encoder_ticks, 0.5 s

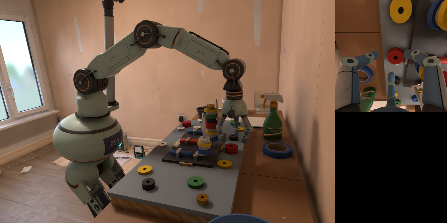R joints 2 49 63 1 59 -152, 623 -17 876, 0 0 -100, -86 50 0, 65, tips 0 -40 146, 36 20 146, -35 21 146. Torso joints 263. Base. Camera 713 -818 1196, -39 88 -25, 92 38 -8
2066,2609,2770,2055,2717,322,65,0,-40,146,36,20,146,-35,21,146,263,0,0,2048

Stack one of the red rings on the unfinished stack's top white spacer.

2067,2639,2759,2058,2699,319,65,0,-41,146,36,20,146,-35,21,146,263,0,0,2048
